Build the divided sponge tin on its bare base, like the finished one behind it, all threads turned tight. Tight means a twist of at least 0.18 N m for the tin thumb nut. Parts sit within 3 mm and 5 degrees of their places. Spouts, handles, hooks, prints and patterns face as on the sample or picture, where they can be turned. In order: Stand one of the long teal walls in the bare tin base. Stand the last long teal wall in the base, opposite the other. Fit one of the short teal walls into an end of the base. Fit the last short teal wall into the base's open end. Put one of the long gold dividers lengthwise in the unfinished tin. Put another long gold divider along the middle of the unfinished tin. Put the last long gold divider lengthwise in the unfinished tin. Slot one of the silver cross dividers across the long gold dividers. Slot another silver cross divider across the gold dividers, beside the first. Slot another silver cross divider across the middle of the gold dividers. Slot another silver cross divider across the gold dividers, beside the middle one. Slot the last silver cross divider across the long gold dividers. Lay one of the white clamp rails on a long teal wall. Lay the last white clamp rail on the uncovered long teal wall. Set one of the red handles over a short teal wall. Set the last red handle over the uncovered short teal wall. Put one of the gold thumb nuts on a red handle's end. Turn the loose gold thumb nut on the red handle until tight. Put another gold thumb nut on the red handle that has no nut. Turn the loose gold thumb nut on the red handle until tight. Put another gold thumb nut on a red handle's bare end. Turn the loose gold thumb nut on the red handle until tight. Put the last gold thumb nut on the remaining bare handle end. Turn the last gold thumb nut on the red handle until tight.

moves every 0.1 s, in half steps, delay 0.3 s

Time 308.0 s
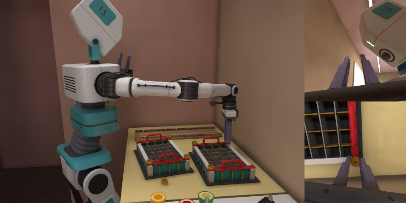C512 R595620528500600500532500595025e536543482 L466506562527426439404486474030e399612614

R500500502500606500500
R500500502500606500500
R500500502500606500500
R500500502500604500500
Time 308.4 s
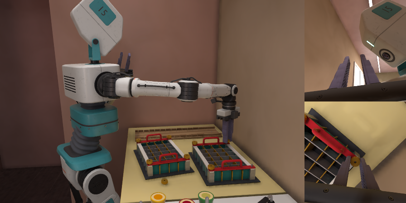C512 R594620528500600500590500543025e536544481 L466506562527426439404486474030e399612614

R502500502500604500500e500494502
R502500502500606500500
R502500502500606500500
R502500500502606500500
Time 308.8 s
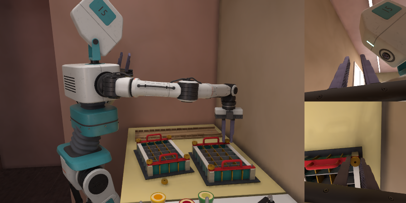C512 R594620528500600500594500466025e536543481 L466506562527425439404486474030e399612614

R502500500502606500500
R502500500502606500500
R502500500502606500500
R502500500502606500500
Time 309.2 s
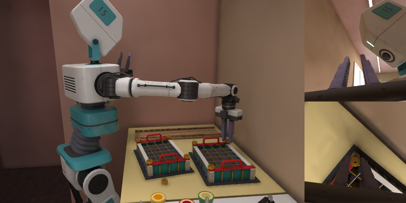C512 R594620528500600500541500409025e536543482 L466506562527425439404486474030e399612614

R502500500502606500500e502494500
R502500500500606500500
R502500500500606500500
R502500500500606500500
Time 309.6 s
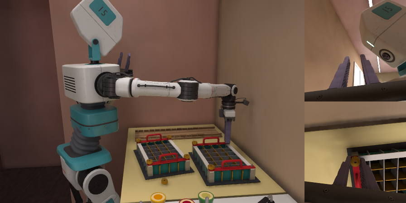C512 R594620529500600500463500407025e536543482 L466506562527425439404486474030e399613614

R502500500500606500500
R502500500500606500500
R502500500500606500500
R502500500500606500500
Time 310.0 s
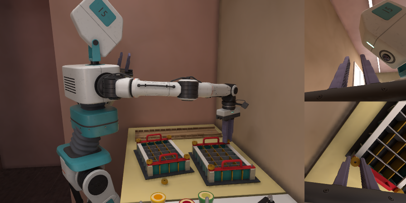C512 R594620529500600500408500461025e537543482 L466506562527426439404486474030e400613615

R500500500500598500510
R500500500500558500500
R500500500500510500500
R500500500500456500500
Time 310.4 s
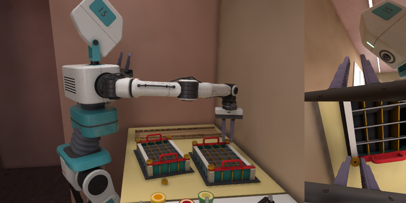C512 R594620529500600500407500537025e537543482 L466506562527426439404486474030e400613615

R500502498500414500500
R500502498500396500500
R500500500500392498500e499494496
R500500500500392498500
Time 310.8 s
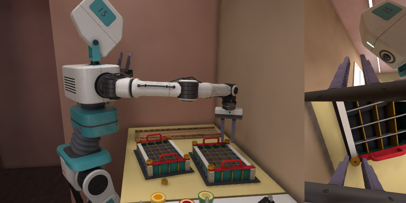C512 R595620529500600500401500513035e537543482 L466506562527426439404486474030e400613615

R500500500500394500500
R500502500500394500500
R500500500500392500500
R500500500500392500500
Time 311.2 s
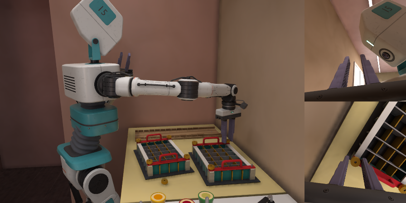C512 R594620528500600500422500437035e536543482 L466506562527426439404486474030e398612614

R500498500500394500500
R500500500500394500500
R500500500500394500500
R500500500500394500500
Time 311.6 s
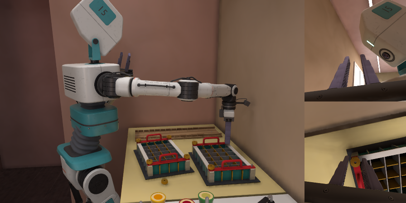C512 R595620529500600500492500400035e536543482 L466506562527425439404486474030e398612614

R500500500500392498500
R500500500500392500500
R500500500500394500500
R500500502500394500500
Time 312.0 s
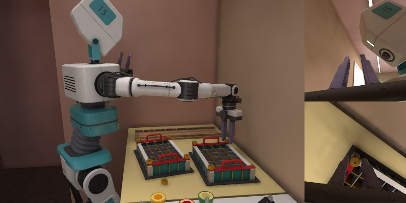C512 R594620529500600500566500425035e536543482 L466506562527425439404486474030e398612614

R500500500500394500500
R500500500500394500500
R500500500500392500500
R500500500500392500500e504494503
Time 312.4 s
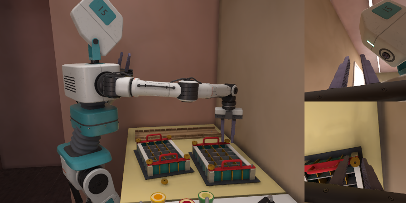C512 R594620529500600500600500496035e536544482 L466506562527426439404486474030e398612614

R500500500500394500500
R500500500500394500500
R500500498500400500485
R500500498500434500500
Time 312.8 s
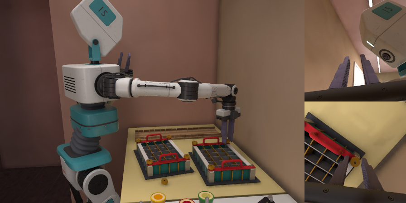C512 R595620529500600500572500569035e536543482 L466506562527425439404486474030e400613615

R500500500500474500500
R500500500500494500500
hold
hold
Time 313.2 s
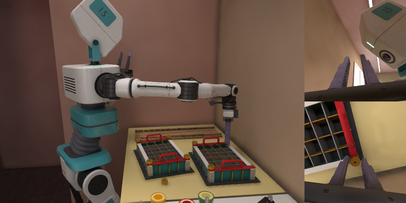C512 R595620528500600500530500595026e536543481 L466506562527426439404486474030e400613615

R500500500500500500493
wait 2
R500500500500544500500
R500500500500586500500
R500500502500602502500
R500500502500598502500
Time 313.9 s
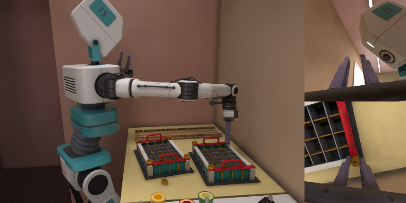C512 R595620528500600500542500591025e536544481 L466506562527426439404486474030e400613615

R500500502500574500500
R500500502500548500500
R500500502500536500500
R500500502500534500500
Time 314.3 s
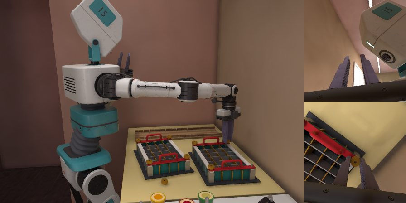C512 R594620528500600500590500544025e536544481 L466506562527426439404486474030e400613615

R500500502500534500500
R500500502500538500500
R500500502500562500500e503494505
R502500502500588500500
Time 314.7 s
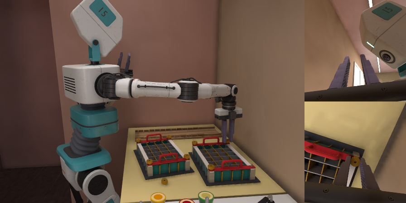C512 R594620528500600500598500519025e536544481 L466506562527426439404486474030e400613615

R502500502500600500500
R502500502500598500500
R502500502502576500500
R502500502502550500500
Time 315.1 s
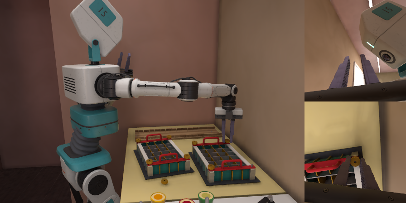C512 R594620528500600500592500460025e536543481 L466506562527425439404486474030e400613615

R502500502502536500500
R502500502502534500500
R502500502502534500500
R502500502502538500500
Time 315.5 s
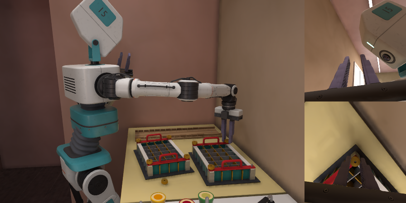C512 R594620528500600500566500425025e536543481 L466506562527426439404486474030e400613615

R502500500502562500500
R502500500502584500500
R502500500502572500500
R502500500502550500500
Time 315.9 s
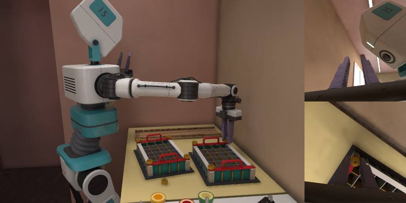C512 R594620528500600500536500407025e536543482 L466506562527426439404486474030e400613615

R500500500500490500500
hold
hold
hold
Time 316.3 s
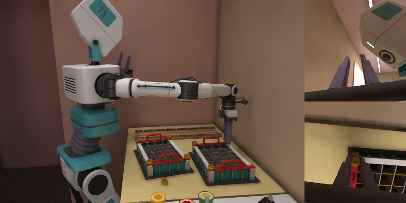C512 R594620528500600500508500400025e536544482 L466506562527426439404486474030e400613615

hold
R500500500500524500500
R500500500500548500500
R500500500500558500500
R500500500500560500500
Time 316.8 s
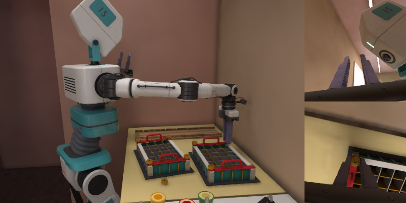C512 R594620528500600500511500401025e536544482 L466506562527426439404486474030e400613615

R500500500500550500500
R500500500500536500500
R500500498500522500500
hold
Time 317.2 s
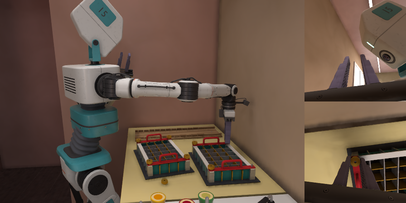C512 R594620529500600500471500404026e536544482 L466506562527426439404486474030e400613615

hold
hold
hold
R500500500500500500515
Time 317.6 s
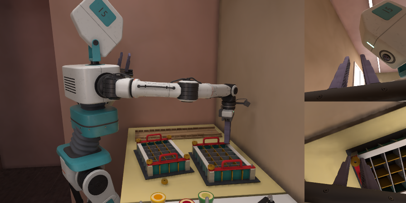C512 R594620529500600500459500409025e536544481 L466506562527425439404486474030e400613615

hold
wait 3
R500500500
R500490500
R500472500500498500500
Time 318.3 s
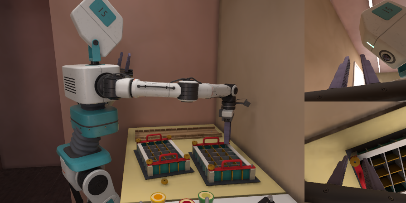C512 R594620528500600500459500409040e536544481 L466506562527426439404486474030e400613615

R489454492500494500500
R470442478500486500500
R451448459500482500500
R433466446500480500500
R423484437500480502500
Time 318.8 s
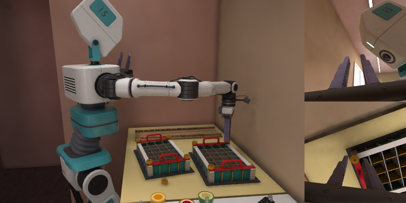C512 R593613527500600500462500407040e535540476 L466506563527425439404486474030e400613615

R419494437500480502500
R417500436500480502500
R417502434500480502500
R417502434500480502500
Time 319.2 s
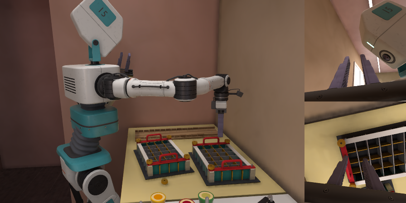C512 R578606515501600500476500403040e527539456 L466506562527426439404486474030e400613615

R417500436500480502500
R417500436499482504500
R419502435499482504500
R419502435500480502500e416508440
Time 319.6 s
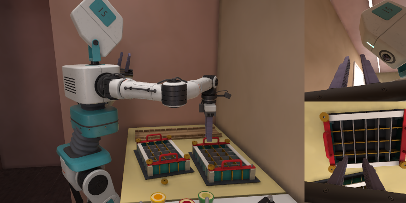C512 R560606501501600500491500400040e514540438 L466506562527426439404486474030e400613615

R419502437500480502500e409512445 Le500500500
R419500437500480502500e404512452
R419500437500480502500e396510459
R419504435500480502500e387510465
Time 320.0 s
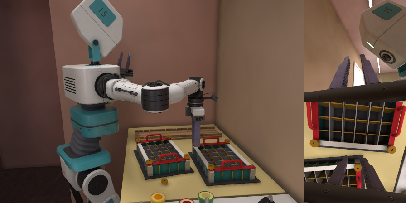C512 R542606487501600500506500400040e495541425 L466506562527426439404486474030e400613615

R421508437500480502500e381510474
R424524440500482502500e384506487
R433546446500482502500e394500497
R447564459498480502500e420498502
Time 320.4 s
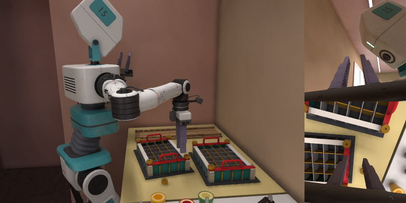C512 R525607473501600500521500402040e470544417 L466506562527426439404486474030e400613615

R466576475498480502500e455498501
R482572486500482500500
R495556493500486500500
R498534498500492500500
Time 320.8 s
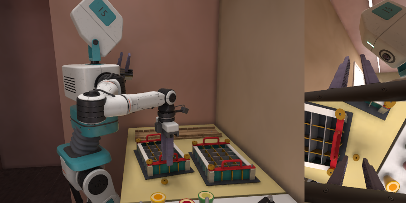C512 R512618463500600500535500406040e452543417 L466506562527425439404486474030e399613615

R500514500
hold
hold
R500508500
